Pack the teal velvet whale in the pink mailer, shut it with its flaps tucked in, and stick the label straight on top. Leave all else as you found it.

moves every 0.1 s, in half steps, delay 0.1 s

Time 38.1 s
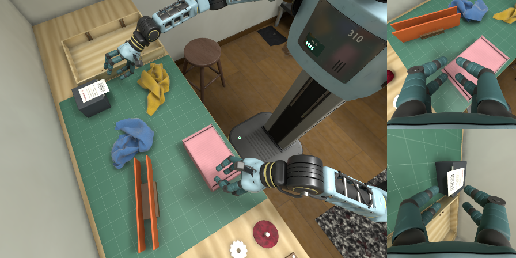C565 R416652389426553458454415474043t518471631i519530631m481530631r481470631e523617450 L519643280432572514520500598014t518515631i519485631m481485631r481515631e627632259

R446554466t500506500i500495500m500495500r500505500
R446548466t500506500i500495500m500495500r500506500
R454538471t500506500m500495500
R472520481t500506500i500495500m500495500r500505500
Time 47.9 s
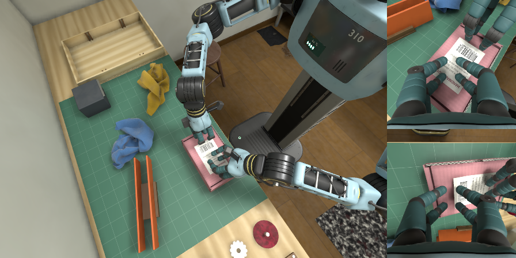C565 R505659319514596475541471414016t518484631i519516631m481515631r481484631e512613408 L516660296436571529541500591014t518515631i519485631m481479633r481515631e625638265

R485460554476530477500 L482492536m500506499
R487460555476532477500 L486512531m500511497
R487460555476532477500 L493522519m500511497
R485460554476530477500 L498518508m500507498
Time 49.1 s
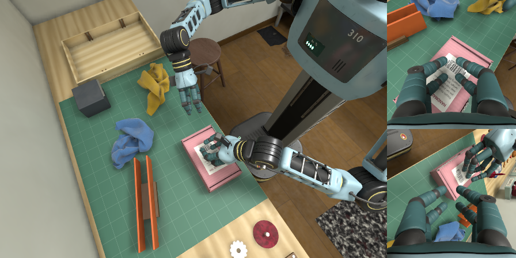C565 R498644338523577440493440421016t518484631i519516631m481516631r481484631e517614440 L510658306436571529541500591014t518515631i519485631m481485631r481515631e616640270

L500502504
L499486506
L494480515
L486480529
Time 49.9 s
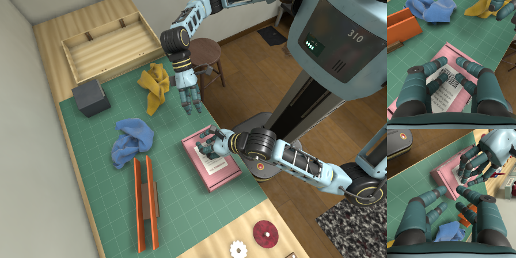C565 R498644338522577440493439421016t518484631i519516631m481516631r481484631e517614440 L506658312436571529541500591014t518515631i519485631m481485631r481515631e612641273

hold
hold
Lm500499500
L502504501
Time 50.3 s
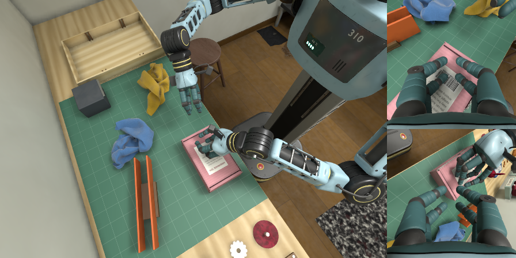C565 R498644338522577440493439421016t518484631i519516631m481516631r481484631e517614440 L506660313436571529541500591014t518515631i519485631m481485631r481515631e611642274

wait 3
R502500497
hold
Lm500499501
R502498501
R502498501
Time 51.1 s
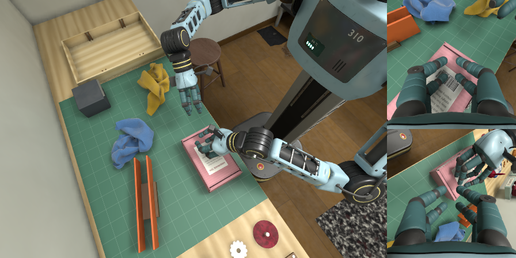C565 R499644338522577440493439421016t518484631i519516631m481516631r481484631e517614440 L506660313436571529541500591014t518515631i519485631m481485631r481515631e611642274

hold
R502498501t500496500i500504500m500505500r500496500 L503502499t501505500i500495500m500494501r500505500
R504486514t500484500i500516500m500516500r500484500 L503484499t501517500i500483500m500479501r500517500
R506472529t500473500i500527500m500528500r500473500 L506460497t500527500i500471500m500463499r500528500e492486486
R509460540t500465500i500536500m500536500r500464500 L520438477t500535500i500464500m500450495r500536500
R511456545t500466500i500537500m500537500r500463500 L541428454t500536500i500463500m500462498r500537500
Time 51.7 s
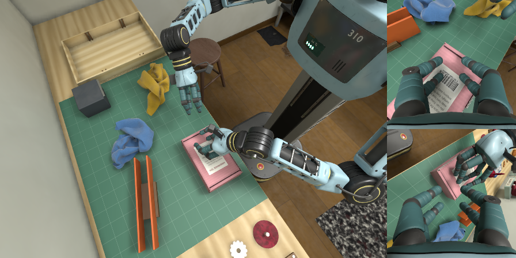C565 R499642340522577440493439421042t518470632i519528632m481528632r481472632e517613442 L506658313436571529541500591042t519530631i519472631m481469632r481528632e611641274

R509466536m500526499 L562436430t500525499m500478499
Rt500487498i500516498m500515498r500484498 L576450413i500484499m500493501r500516499
Rt500495499m500506499 L585460402r500506499
L588466396
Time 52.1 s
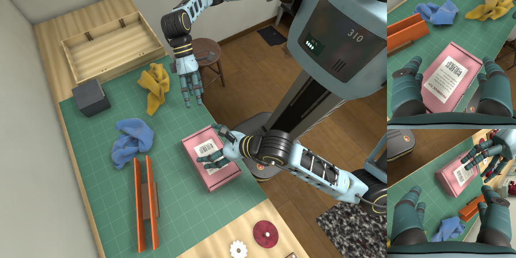C565 R500636346522577440493439421111t518436632i519564632m481563632r481436632e519610447 L514648303436571529541500591112t519565631i519436632m481433630r481564632e617637266

L588466396
L588466401
L576470413
L562476430
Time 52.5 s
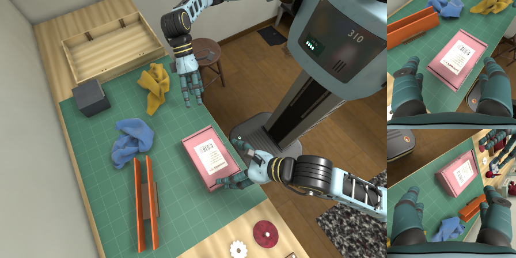C565 R500636346522577440493439421112t518434631i519566631m481566631r481434631e519610447 L528642287435570529541500591112t519566631i519434631m481434631r481566631e634631258

L541484454
hold
L509496492
hold
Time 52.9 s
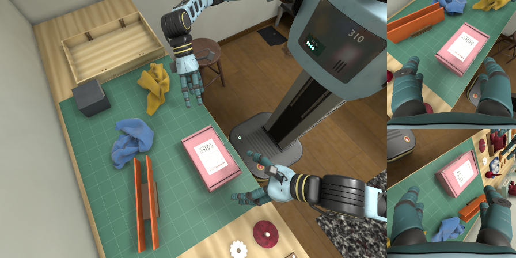C565 R500636346522577440493439421112t518434631i519566631m481566631r481434631e519610447 L536639278436571530541500591112t519566631i519434631m481434631r481566631e643625255

hold
hold
hold
L502500501
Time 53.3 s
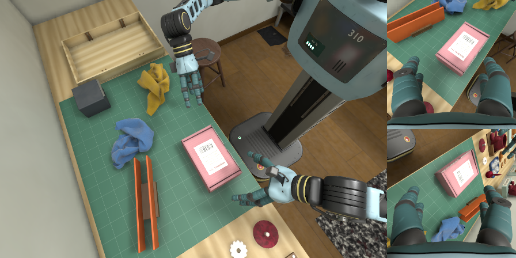C565 R500636346522577440493440421112t518434631i519566631m481566631r481434631e519610447 L536639277436571529541500591112t519566631i519434631m481434631r481566631e644625255

hold
hold
hold
hold
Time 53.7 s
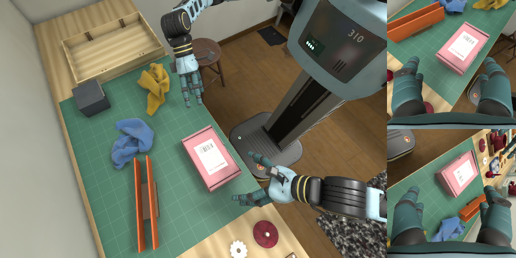C565 R500636346522577440493440421112t518434631i519566631m481566631r481434631e519610447 L536639277436571529541500591112t519566631i519434631m481434631r481566631e644625255

done
